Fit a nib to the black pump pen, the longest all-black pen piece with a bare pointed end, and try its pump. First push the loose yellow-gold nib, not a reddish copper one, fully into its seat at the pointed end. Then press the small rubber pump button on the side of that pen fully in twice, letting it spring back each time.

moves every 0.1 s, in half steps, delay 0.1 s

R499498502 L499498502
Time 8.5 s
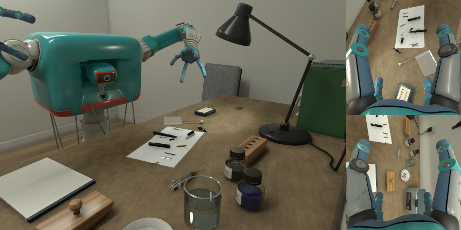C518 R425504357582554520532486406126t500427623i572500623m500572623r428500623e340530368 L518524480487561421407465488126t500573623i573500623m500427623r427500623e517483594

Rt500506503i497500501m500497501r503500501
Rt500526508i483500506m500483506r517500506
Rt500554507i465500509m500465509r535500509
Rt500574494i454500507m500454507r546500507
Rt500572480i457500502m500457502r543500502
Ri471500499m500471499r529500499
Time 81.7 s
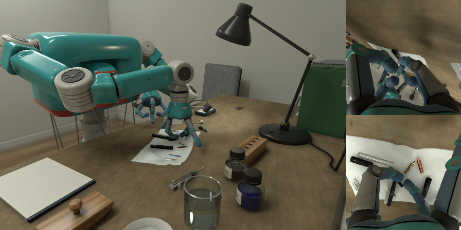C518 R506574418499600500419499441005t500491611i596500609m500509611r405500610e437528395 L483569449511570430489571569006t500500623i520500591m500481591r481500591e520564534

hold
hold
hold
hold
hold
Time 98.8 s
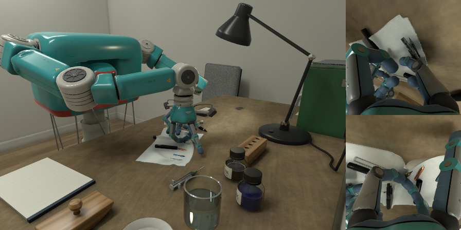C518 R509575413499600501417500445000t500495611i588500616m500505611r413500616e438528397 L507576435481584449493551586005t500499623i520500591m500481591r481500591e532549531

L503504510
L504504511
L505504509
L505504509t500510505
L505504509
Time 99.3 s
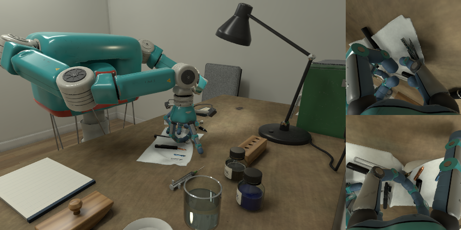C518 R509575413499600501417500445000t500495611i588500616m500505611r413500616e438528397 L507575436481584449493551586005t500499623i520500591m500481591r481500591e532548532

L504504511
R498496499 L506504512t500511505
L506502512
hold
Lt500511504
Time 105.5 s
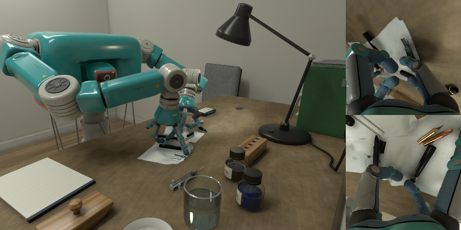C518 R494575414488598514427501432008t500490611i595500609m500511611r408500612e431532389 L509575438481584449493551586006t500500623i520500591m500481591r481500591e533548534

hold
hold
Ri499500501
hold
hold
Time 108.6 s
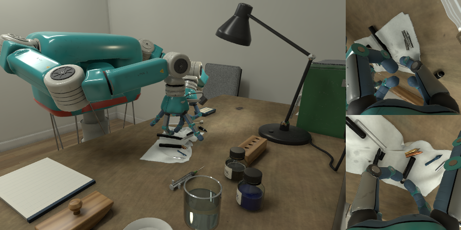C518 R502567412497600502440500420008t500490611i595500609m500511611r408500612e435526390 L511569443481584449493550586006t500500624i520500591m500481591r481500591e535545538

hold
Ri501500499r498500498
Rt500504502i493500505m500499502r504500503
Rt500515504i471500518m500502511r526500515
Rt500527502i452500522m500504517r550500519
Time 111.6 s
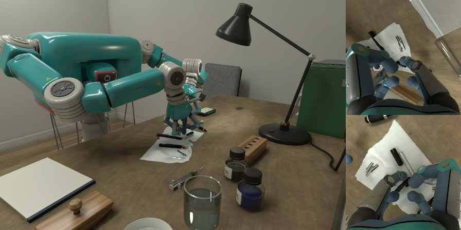C518 R510573427518595526459531414006t500500623i519500591m500519591r481500591e432535392 L511567450481584449493550586006t500500624i520500591m500481591r481500591e535543545

R503508500
R504502495
R505498494
R507498495
R508496493
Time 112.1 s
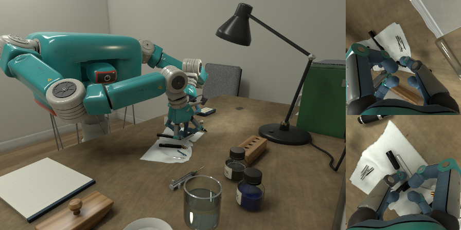C518 R511575427518595525459531414006t500500623i519500591m500519591r481500591e433535393 L511567450481584449493550586006t500500624i520500591m500481591r481500591e535543545

R508496493
R508496493
R507496495
R504496495
hold
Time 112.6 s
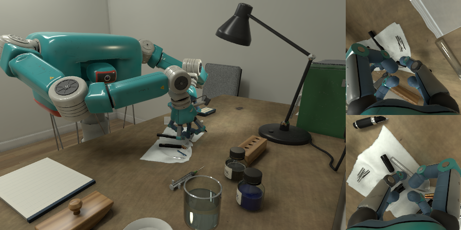C518 R514575425518595525459531414006t500500623i519500591m500519591r481500591e434534394 L511567450481584449493550586006t500500624i520500591m500481591r481500591e535543545

hold
R499498502
hold
hold
hold
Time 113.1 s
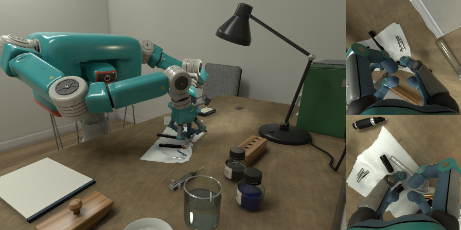C518 R514575425518595525459531414006t500500623i519500591m500519591r481500591e434534394 L511567450481584449493550586006t500500624i520500591m500481591r481500591e535543545

hold
R494498498
R489498494
R489496494
R492496497
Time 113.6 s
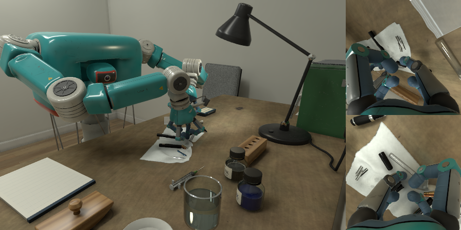C518 R513575424518595525459531414006t500500623i519500591m500519591r481500591e433534393 L511567450481584449493550586006t500500624i520500591m500481591r481500591e535543545

R491498498
R489498501
R488498506
R487498507
R485498506
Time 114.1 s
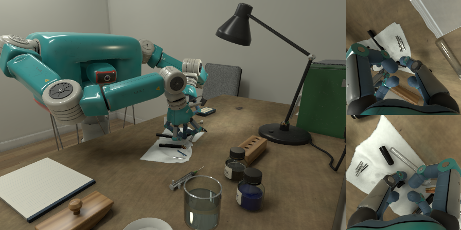C518 R510575424518595525459531414006t500500623i519500591m500519591r481500591e431536391 L511567450481584449493550586006t500500624i520500591m500481591r481500591e535543545

R483498505
R483498505
R485498506
R485496506
R485496506
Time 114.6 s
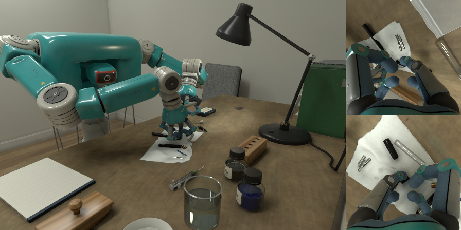C518 R506575425518595525459531414006t500500623i519500591m500519591r481500591e429538389 L511567450481584449493550586006t500500624i520500591m500481591r481500591e535543545

hold
R496498502
hold
hold
R502490501e502488497
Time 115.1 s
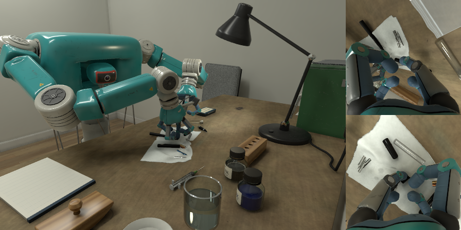C518 R505575426518595525459531414006t500500623i519500591m500519591r481500591e428539389 L511567450481584449493550586006t500500624i520500591m500481591r481500591e535543545

R503482500
R502480497499504502500
R502484494499508502500
R500488490499512504500
R498490486498516506500
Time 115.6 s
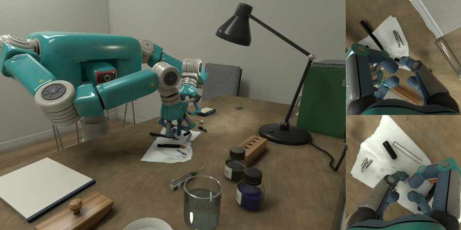C518 R505572425518595524455530416006t500500623i519500591m500519591r481500591e429536388 L511567450481584449493550586006t500500624i520500591m500481591r481500591e535543545

R498490483497520508500
R498492483497522508500
R498494483498518506500
R499498482499512504500
R499502482
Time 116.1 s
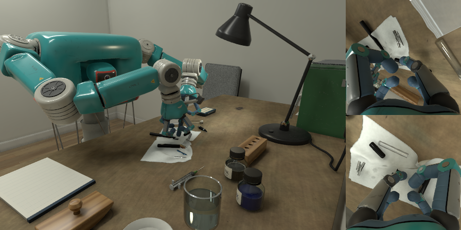C518 R505571420516597519439525424006t500500623i519500591m500519591r481500591e429534388 L511567450481584449493550586006t500500624i520500591m500481591r481500591e535543545

R500504484
R500502490
R500500497
hold
hold
R497504498
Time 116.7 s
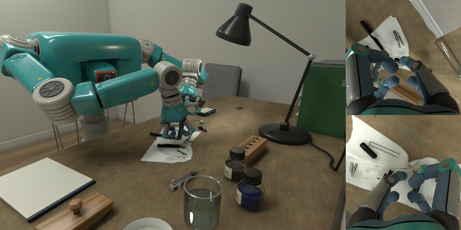C518 R505572417515597519438524425006t500500623i519500591m500519591r481500591e428534387 L511567450481584449493550586006t500500624i520500591m500481591r481500591e535543545

R495512493
R496512492
R499508494
R502504497
R504500495
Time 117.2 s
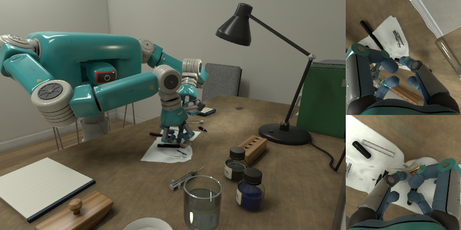C518 R505575415515597519438524425006t500500623i519500591m500519591r481500591e428535387 L511567450481584449493550586006t500500624i520500591m500481591r481500591e535543545

R506496492
R506496492
R508496493
R508496493
R506496492
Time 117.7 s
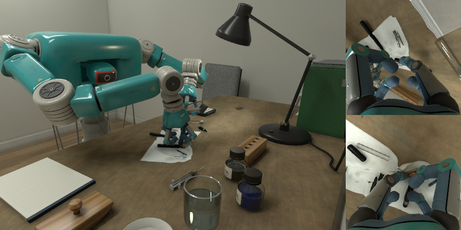C518 R507575413515597519438524425006t500500623i519500591m500519591r481500591e428534387 L511567450481584449493550586006t500500624i520500591m500481591r481500591e535543545

R505498494
R502498497
hold
hold
hold
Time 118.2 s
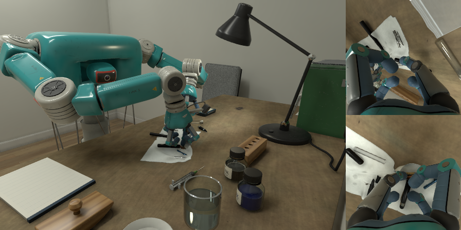C518 R508575411515597519438524425006t500500623i519500591m500519591r481500591e429534388 L511567450481584449493550586006t500500624i520500591m500481591r481500591e535543545

R497496500499502502500
R498496499497512500500
R500498497493520499500
R499498494492524501500
R501496493492526501500
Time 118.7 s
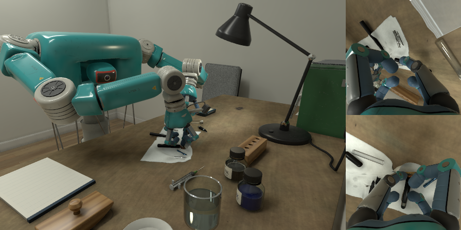C518 R508575411516597517434523428006t500500623i519500591m500519591r481500591e429534388 L511567450481584449493550586006t500500624i520500591m500481591r481500591e535543545

R502496491493526499500
R502498491493524499500
R499498492494516501500
R499496492497510500500
R500496490497506500500
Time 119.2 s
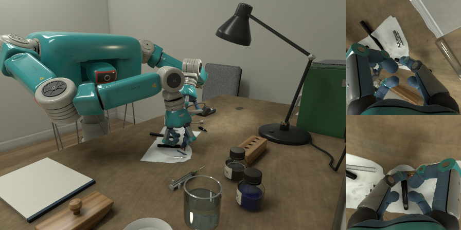C518 R509575408518598505419518444006t500500623i519500591m500519591r481500591e429534388 L511567450481584449493550586006t500500624i520500591m500481591r481500591e535543545

R500498490
hold
hold
hold
hold
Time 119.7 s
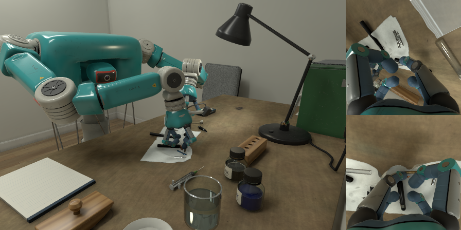C518 R509575406518598503417517446006t500500623i519500591m500519591r481500591e429534388 L511567450481584449493550586006t500500624i520500591m500481591r481500591e535543545

hold
hold
hold
R498492503
R498486503
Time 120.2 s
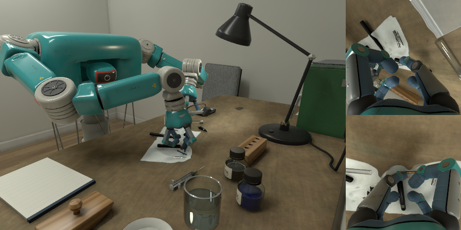C518 R509575406518598504417517446006t500500623i519500591m500519591r481500591e429534388 L511567450481584449493550586006t500500624i520500591m500481591r481500591e535543545

R497480500
R494476495
R489478489495500506500
R486482482493500512500e507476495
R492490488495500509500e505482497
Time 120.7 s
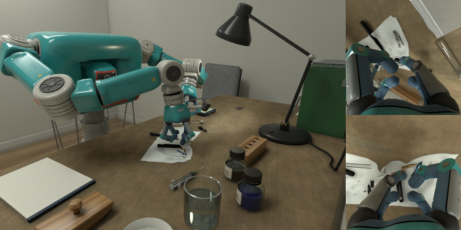C518 R507571405515599501417513446006t500500623i519500591m500519591r481500591e429531387 L511567450481584449493550586006t500500624i520500591m500481591r481500591e535543545

hold
hold
hold
R494496495500496497500
R486496486501488493500
R478494480499482489500
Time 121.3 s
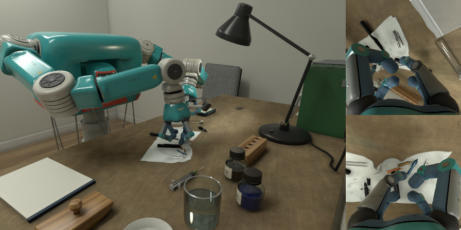C518 R506570403513599500417511445006t500500623i519500591m500519591r481500591e429529386 L511567450481584449493550586006t500500624i520500591m500481591r481500591e535543545

R473494476500478487500
R470494471502474484500
R466494466501472483500
R463500463500478487500
R465508467501486493500
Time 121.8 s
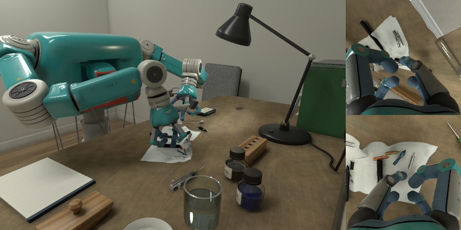C518 R499570395525597505433521429006t500500623i519500591m500519591r481500591e417533376 L511567450481584449493550586006t500500624i520500591m500481591r481500591e535543545

R473516473501494496500
R481520482
R491520493
R497518498
R499514502
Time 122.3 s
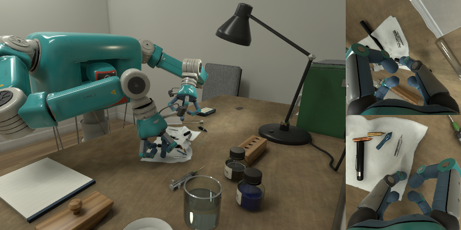C518 R493574389529595507439524425006t500500623i519500591m500519591r481500591e408537372 L511567450481584449493550586006t500500624i520500591m500481591r481500591e535543545

R499508502
R496506499
R491506498
R487506497e491496493
R484506498e488498493
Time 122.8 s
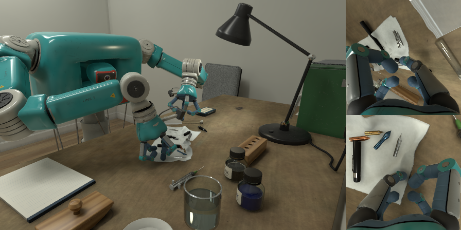C518 R493576389530595507439525425006t500500623i519500591m500519591r481500591e407538372 L511567450481584449493550586006t500500624i520500591m500481591r481500591e535543545

R482506496t500501500
R482506496
R481506495t500502500
R481506498
R481506498t500503499
